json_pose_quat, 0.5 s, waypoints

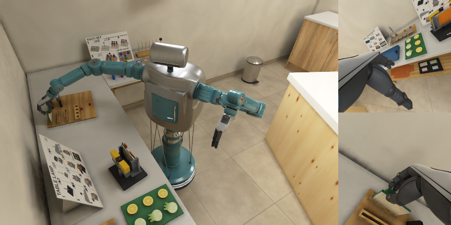R 522 -714 115, 5 -5 -100, 75 -66 7, 16, tips 15 31 124, 24 61 126, 7 63 125. L 309 420 302, 0 0 -100, -100 0 0, 96, tips 15 12 123, 21 -106 124, 4 -106 125. Base. Camera 1105 562 1129, -66 -36 -66, -50 87 3
{"right": {"position": [0.522, -0.714, 0.115], "rotation": [0.032, 0.911, 0.412, 0.013], "gripper": 0.016, "thumb": [0.015, 0.031, 0.124], "index": [0.024, 0.061, 0.126], "middle": [0.007, 0.063, 0.125]}, "left": {"position": [0.309, 0.420, 0.302], "rotation": [0.000, 0.707, -0.707, 0.000], "gripper": 0.096, "thumb": [0.015, 0.012, 0.123], "index": [0.021, -0.106, 0.124], "middle": [0.004, -0.106, 0.125]}, "base": [0.000, 0.000, 0.000]}

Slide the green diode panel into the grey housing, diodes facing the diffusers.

{"right": {"position": [0.522, -0.715, 0.108], "rotation": [0.032, 0.911, 0.412, 0.014], "gripper": 0.000, "thumb": [0.016, 0.038, 0.124], "index": [0.024, 0.051, 0.125], "middle": [0.007, 0.053, 0.125]}}
